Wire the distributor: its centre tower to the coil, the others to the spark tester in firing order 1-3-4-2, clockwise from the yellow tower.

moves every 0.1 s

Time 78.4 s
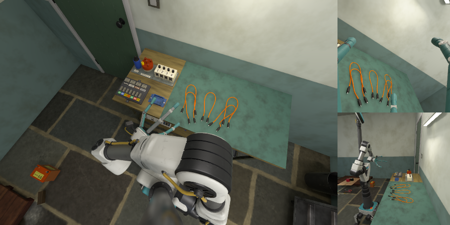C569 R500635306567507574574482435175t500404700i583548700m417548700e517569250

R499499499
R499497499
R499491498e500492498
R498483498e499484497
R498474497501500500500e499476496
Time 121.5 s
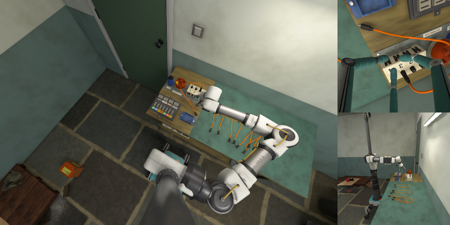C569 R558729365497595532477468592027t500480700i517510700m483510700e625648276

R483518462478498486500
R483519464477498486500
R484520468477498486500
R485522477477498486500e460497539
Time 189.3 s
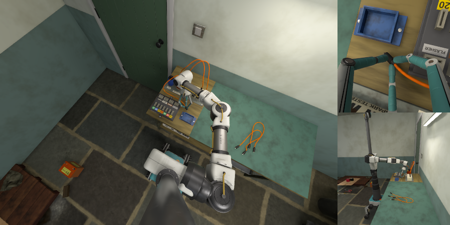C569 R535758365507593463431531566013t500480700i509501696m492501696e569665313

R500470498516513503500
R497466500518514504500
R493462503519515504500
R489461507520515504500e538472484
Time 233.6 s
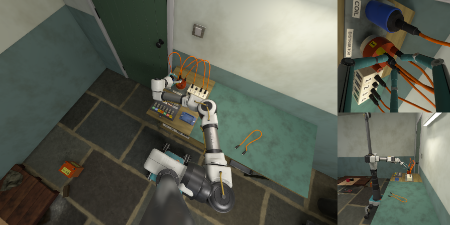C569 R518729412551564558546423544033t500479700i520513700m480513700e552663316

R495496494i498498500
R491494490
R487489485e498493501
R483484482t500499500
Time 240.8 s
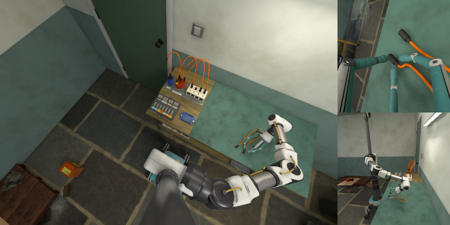C569 R648761273445568451551573545027t500481700i517510700m483510700e638673240

R497509497
R497506498
Ri500501500m500501500
hold
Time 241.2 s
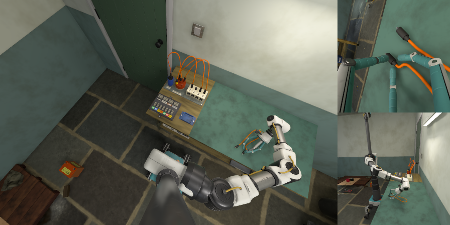C569 R648763273445568451551573545024t500481700i516507699m484507699e638674241

Ri501504501
Ri501505501m500504501
Ri501506501m499505501
hold
Ri482493494m518492494
hold
Rm515493494
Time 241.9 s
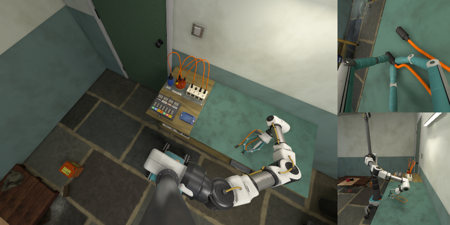C569 R648764273445568451551573545013t500481700i509503697m491503697e637674240

Ri489497496m511498496
Ri489499496m511500496
hold
hold
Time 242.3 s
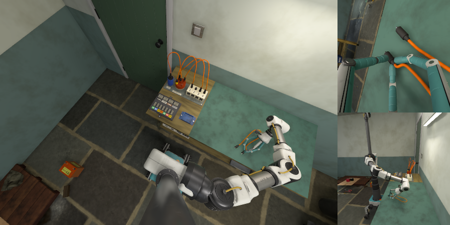C569 R648764273445568451551573545013t500480700i509503696m491502696e637674240

Ri489498496
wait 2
Ri483493492m518493492
hold
Rm518494493
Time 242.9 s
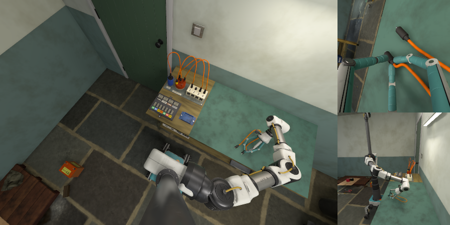C569 R648764273445568451551573545012t500480700i509500696m492500696e637674240

Ri483496494m517497494
Rt500502500
hold
hold
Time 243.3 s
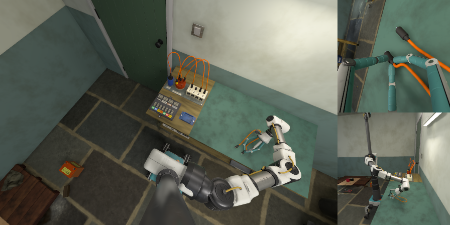C569 R648764273445568451551573545012t500480700i509501696m492500696e637674240

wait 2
R498495500502498500500
R498491501504495500500
R498484502508491500500
R497478504511487500500
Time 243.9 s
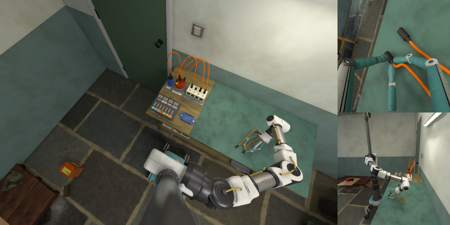C569 R648762273447570451549572549012t500480700i509501696m492500696e638673238

R494472508513483500500
R490468513515481501500
R484465520515480501500
R480464526516480501500e504482492
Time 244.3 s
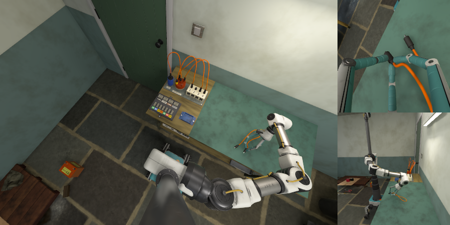C569 R646754277456577453537563568012t500480700i508501696m492500696e640667232

R478464529516480501500
R476464530516480501500
R476464530515480501500
R476464530515480501500
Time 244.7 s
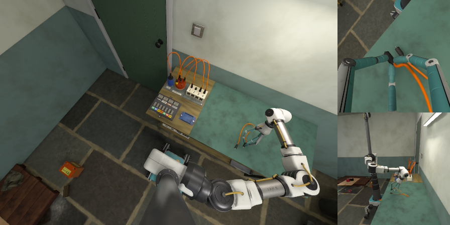C569 R641744286464583458522551583012t500480700i508501696m492500696e641662230

R475465530516480501500
R473467530516480501500
R471470530516480501500
R468475530516480501500
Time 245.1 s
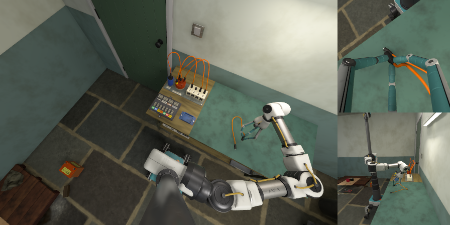C569 R633733297473591467499534594012t500480700i508501696m492500696e641659230

R465479530516479501500
R463482530516479501500e500493505
R463483530516480501500e500493506
R463484530516480501500e499496508
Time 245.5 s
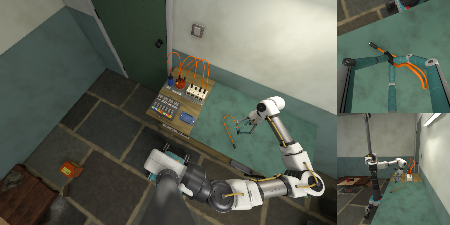C569 R623727308479595478477517596012t500480700i508501696m492500696e641656232

R462484530516480501500e499499507
R462484530516480501500e499499508
R462484529516480501500
R463484530516480501500
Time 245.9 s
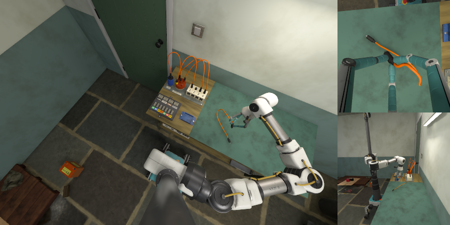C569 R612723318482598490456501590012t500480700i508501696m492500696e641656235

R463484530516480501500
R462485530516479501500
R463485529516480501500
R463485530516480501500
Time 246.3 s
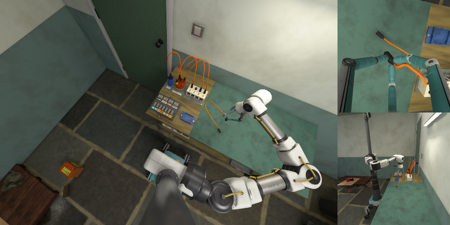C569 R600718329482598503437486576012t500480700i508501696m492500696e640656239

R461487531516481502500
R459489532515483503500
R453494534513487506500e494508520
R449498537511491508500e492509525
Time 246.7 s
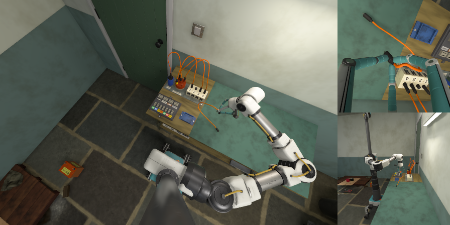C569 R588715340477596515424473559012t500480700i508501696m492500696e639658245

R445502539509493510500e490511529
R443505540509495511500
R442506540508495511500
R443506540508496512500
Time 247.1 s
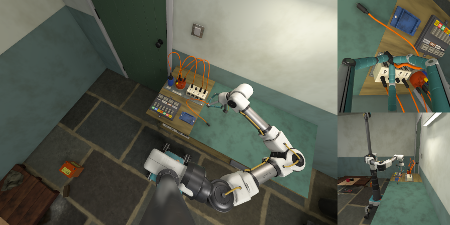C569 R570717353466591522424459551012t500480700i508501696m492500696e635662256

R445505540508497511500
R449506540508499511500
R460506537507504509500
R472507535506510507500e488513517
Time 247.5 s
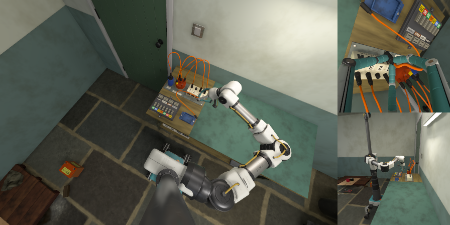C569 R553718366455585528429447546012t500480700i508501696m492500696e630669266

R486507532504517504500e491510512
R496507530503522502500
R502507529503525501500
R505507529503526501500
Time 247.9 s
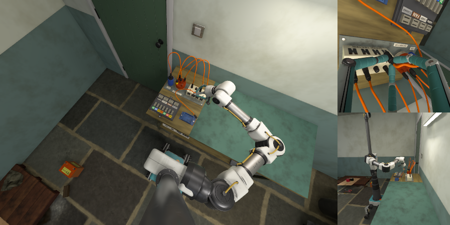C569 R551721377459582540441443557012t500480700i508501696m492500696e627672270

R505507529503526501500
R505507529502526501500
R505507529502525501500
R504507529502524501500
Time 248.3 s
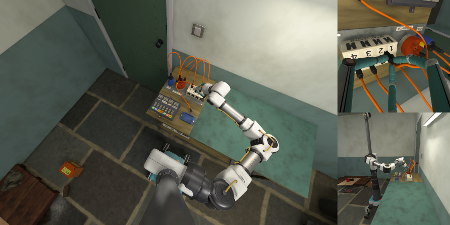C569 R554723387471581552460441570012t500480700i508501696m492500696e623676273

R505508528502521501500
R505509526501517501500
R506508523501511500500
R506508520
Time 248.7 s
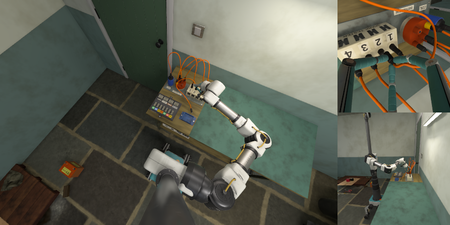C569 R557726396481580557476440576012t500480700i508501696m492500696e619680278

R505507515e495500506
R504505511
hold
hold
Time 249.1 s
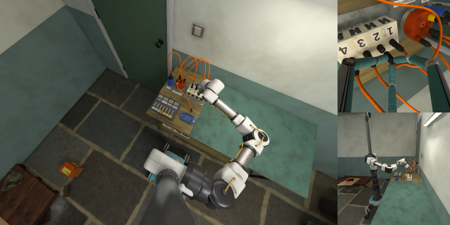C569 R559728401483580558477440576012t500480700i508500696m492500696e617680280

hold
R498499500
hold
hold
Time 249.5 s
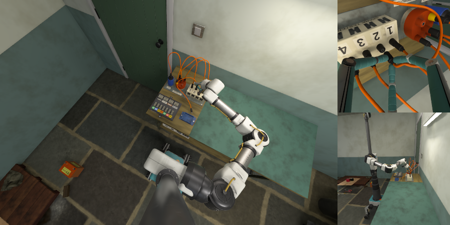C569 R559728401483580558477439576012t500480700i508500696m492500696e617680280

R498503499502500498500
R498507498504500496500
R498510498
R498510499
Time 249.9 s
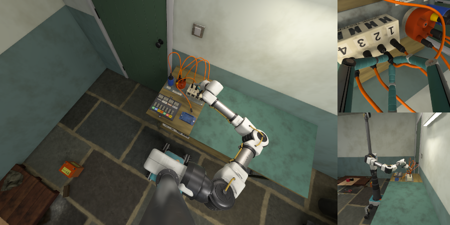C569 R559730401485578560475438574012t500480700i508501696m492500696e617681279

hold
hold
hold
R499502499
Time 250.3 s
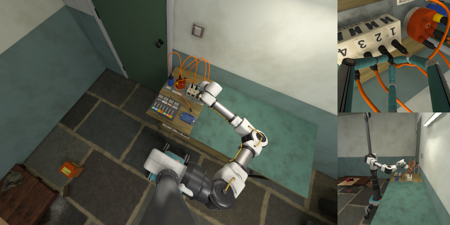C569 R559731401486578561475438574012t500480700i508501696m492501696e617682279

R499506498
R500511496
R501516495
R501520495
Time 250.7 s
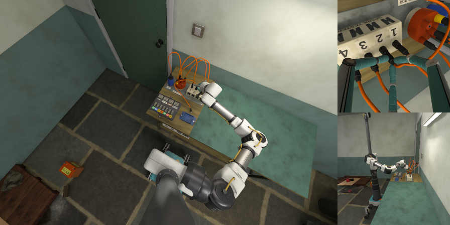C569 R559733401486578561475437573012t500481700i508502696m491502696e617684279

R501518496
Ri483492493m518492493
Ri483491493m517491493
hold
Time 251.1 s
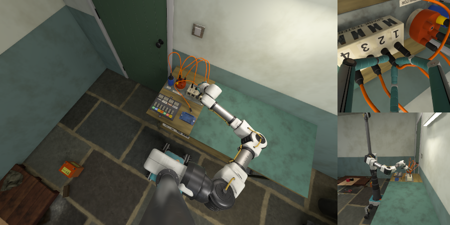C569 R559734401485577562475436573014t500481700i508506696m491507696e618685278

hold
R501515498
R502517498
R502515498
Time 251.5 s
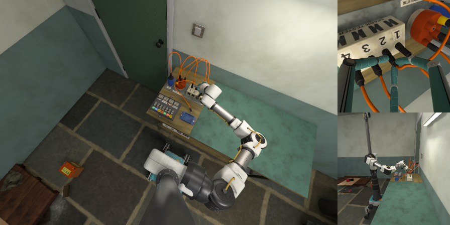C569 R560735401485577562475436573014t500481700i508506696m491507696e618685278

hold
hold
hold
R500511500
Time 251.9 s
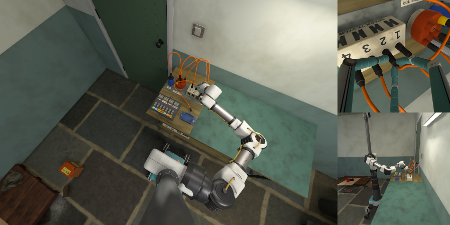C569 R560735401485577563475436572015t500481700i508507696m491508696e618686278

R499508502
R498500504
R497492505
R497492504
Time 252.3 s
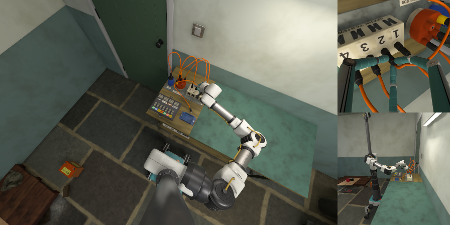C569 R559734401486578561475437574012t500481700i508502696m491503696e617685279

R498493502
hold
Ri483497494m517497494
Rt500503499
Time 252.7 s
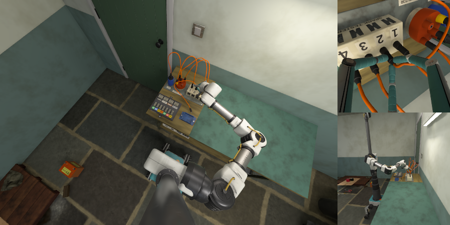C569 R559734401486578561475438574012t500479701i508500696m491500696e616684279

hold
R498497500t500502499i510512504m490511504
Ri512514505m488513505
Rt500501499i512515505m487514505
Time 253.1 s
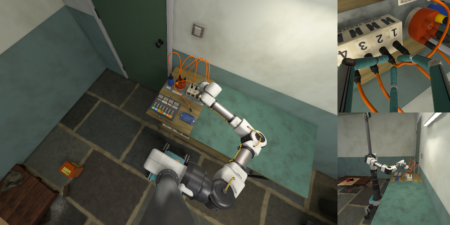C569 R559733401486578561475438574026t500480700i517510700m484510700e616684279

Rt500501499i508510502m491508502
R499499499m495504501
R500499497i501502500m497501500
R500497492i499499500m499500500
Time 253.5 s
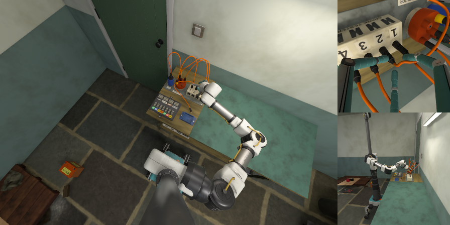C569 R559733400486578561475438574035t500481699i522516701m479515701e616684279

R500494487i498498499m500498499
R499489482t500499500i497497499m501498499e511494489
R496483478i496496499m502497499e513492488
R494477476i496496499m502497500e513489489
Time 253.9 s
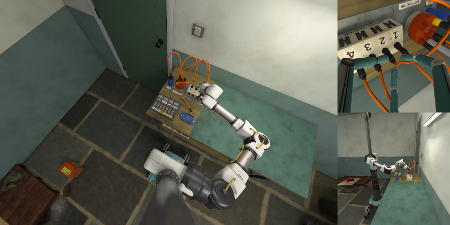C569 R558730395486578561475438574031t500480699i519512700m481512700e619683276

R491471476i496497499m502497500
R492470479m502497499
R492474484i499499500
R494482490m501500500
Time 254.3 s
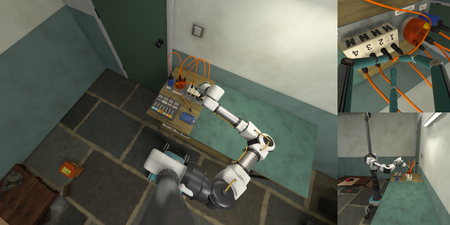C569 R556721389486578561475437574026t500480699i516510700m483509699e622679274

hold
hold
hold
hold
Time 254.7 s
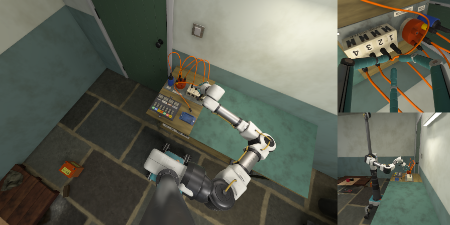C569 R556719388486578561475438574026t500480699i516510700m483510700e623678274

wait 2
R496501495498500498500
R493503490495500497500
R488508481490501494500
R484512473485501492500
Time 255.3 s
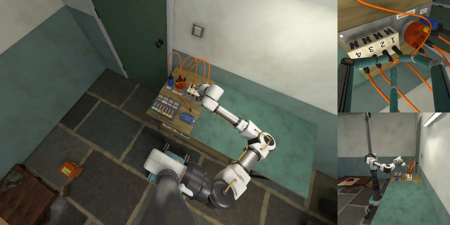C569 R555721386488581558473442577026t500480699i516510700m483510700e622677275

R480516466481501489500
R478518463479501488500
R477519461477502487500e477485531
R477521461477502487500e474485532
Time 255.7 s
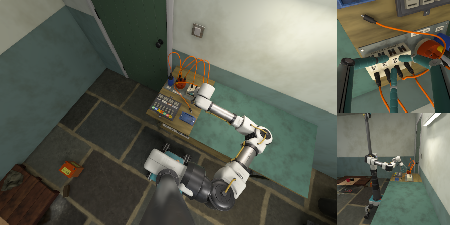C569 R549727373499592539469462587026t500480699i516510700m483510700e616673284

R478521462477502487500
R478522464477502487500
R480523471477502487500
R482525480477502487500e459490534
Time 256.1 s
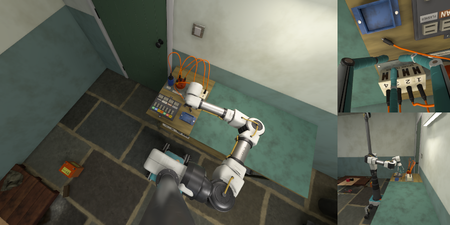C569 R545734362511598518467486594026t500480699i516510700m483510700e607670294

R485528492477501487500e454480536
R488531502477501487500e447475537
R490532509478502488500e440485535
R491530511480502489500e439491530
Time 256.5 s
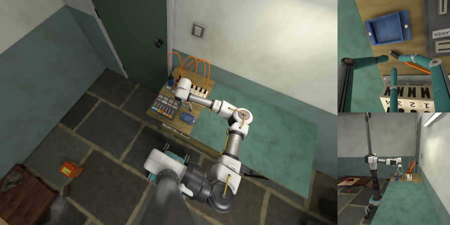C569 R541743357525597493469515594026t500480699i516510700m483510700e590664305

R493524510484502491500e446498523
R495517507489501493500e458498516
R497509504494500496500e474499509
R498504502497500498500
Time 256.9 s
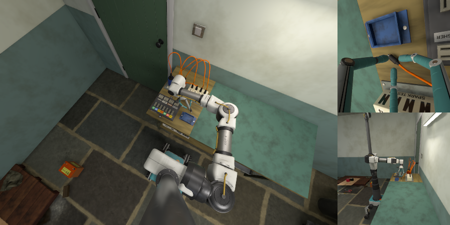C569 R540751359534590474473536590026t500480699i516510700m483510700e576663311

R499501500
hold
hold
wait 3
R500499499
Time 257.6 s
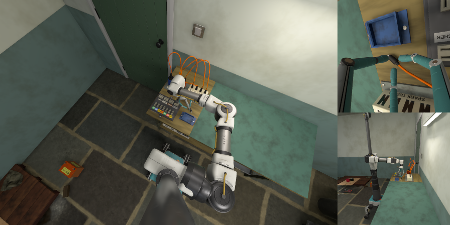C569 R540752359535590474473537589026t500480699i516510700m483510700e575663312

hold
hold
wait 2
R501500500499500502500
R504502501497500504500
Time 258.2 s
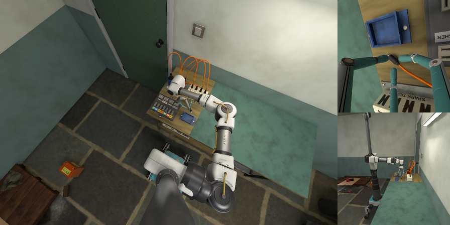C569 R541752359535590473473537589026t500480699i516510700m483510700e575663312

R509506503493499507500
R512509504490499510500
R514511505488499512500
R513512505489499511500
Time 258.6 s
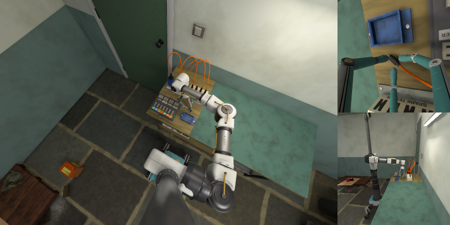C569 R544755360526590465469542585026t500480699i516510700m483510700e575666311

R510513504491499509500
R506513502494499506500
R502512502
R500511501
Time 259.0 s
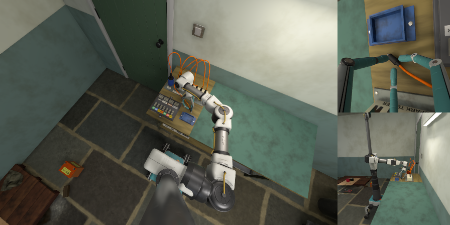C569 R546758360519589458465546581026t500480699i516510700m483510700e573670311

R499509501
R499506501
hold
hold
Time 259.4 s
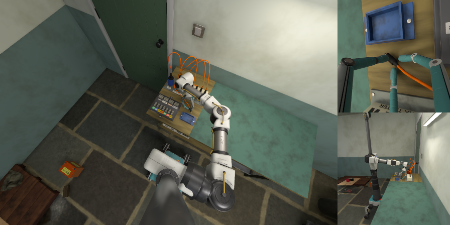C569 R546761361519589458464546581026t500480699i516510700m483510700e571672311

R498500499
hold
hold
hold
Ri491494500m510494500
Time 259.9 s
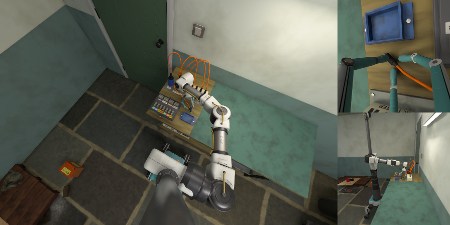C569 R546762361519589458464546581026t500480699i516510700m483510700e571672311

Ri483490494m517490494
Ri483490494m517490494
Ri483491493m517491493
Ri481495492m518494492
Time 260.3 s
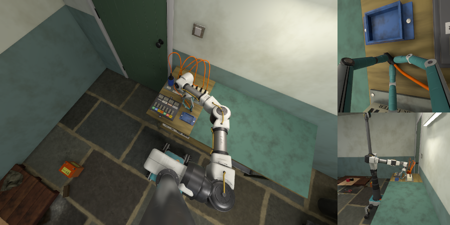C569 R546762361519589458464546581013t500479699i509501698m491502698e571672311

Ri481497492m519496492
Rt500502500i481498493
hold
Rt500503500
hold
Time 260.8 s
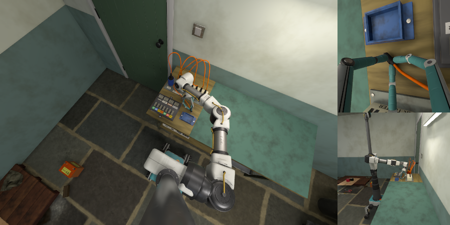C569 R546762361519589458464546581013t500479700i508500697m491501697e571672311

hold
R499495499503501500500
R500491498506502501500
R501484498512504502500
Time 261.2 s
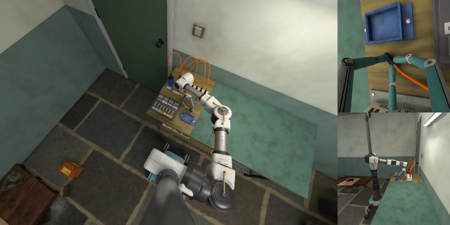C569 R546761361518590460465544582012t500480700i508500697m491501697e574671310

R501477497516506503500e551480485
R500472498520508504500e556477481
R497469499522509505500
R494467504524509506500
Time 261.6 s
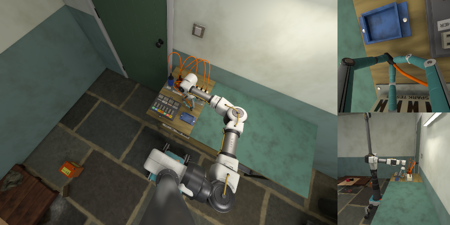C569 R546754362513597477470526592012t500480700i508501697m491501697e590665305

R490466510524509506500
R487466515524508505500
R485466519524509505500
R484468521524509505500
